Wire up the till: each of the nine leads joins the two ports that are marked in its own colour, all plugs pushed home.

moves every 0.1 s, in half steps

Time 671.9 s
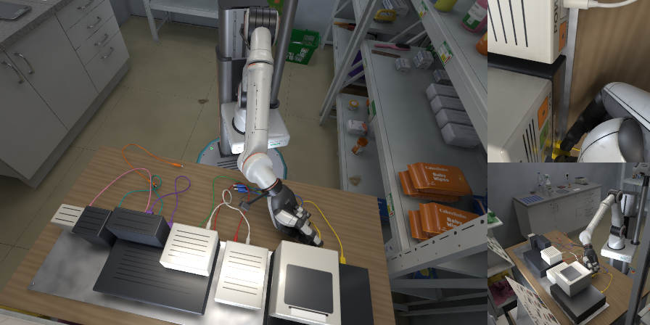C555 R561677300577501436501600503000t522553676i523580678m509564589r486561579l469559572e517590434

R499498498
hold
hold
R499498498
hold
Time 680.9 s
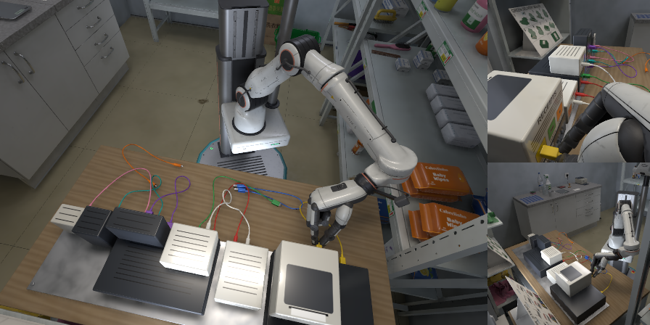C555 R564674301489581443402499518000t520555677i524576679m509564589r485560580l469559573e547602419

R498500487
R497500485
hold
hold
R496500483
R495500482
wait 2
R497500492t503516495i503482494m500500501l500500501
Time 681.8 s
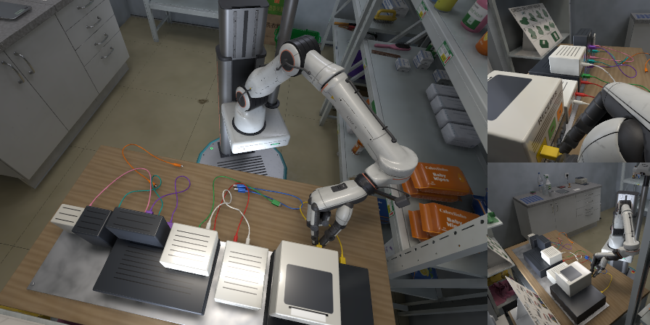C555 R564674301489581443402499518000t520555677i524576679m509564589r485560580l469559573e547602418

R497500499t502506498i501494497m500499507r501498503l501498505
R498500501t501494499i498508499m500497511r500498509l502497510
Rt501491500i498512499m500500509r500498512l501498506
Rt500490500i498513499m499501506
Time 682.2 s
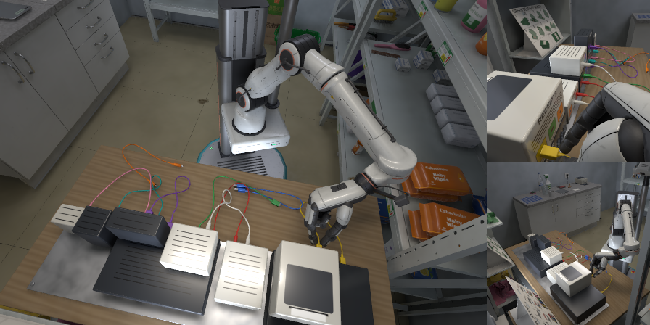C555 R564674301489581442402499518000t521552676i523579678m509562598r486558586l470556580e546602419

Rt500494501i499508500m499500503r500499504l500500502
Rt500498500i500502500m500500503r500500502l501499504
Rm500500502
Rt500501500m500500502
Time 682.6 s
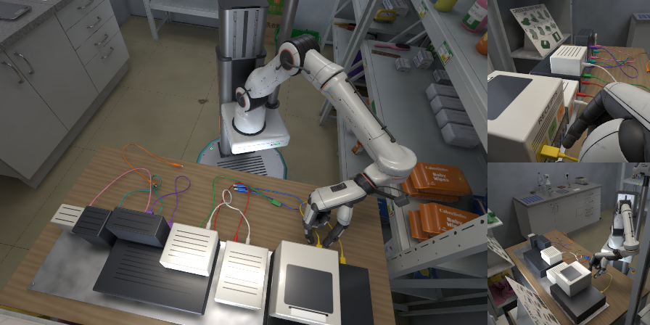C555 R564674301489581442402499518010t521544676i522588678m509563604r486557594l470555584e546602419

Rm500499502
hold
hold
R499484513
R502468525
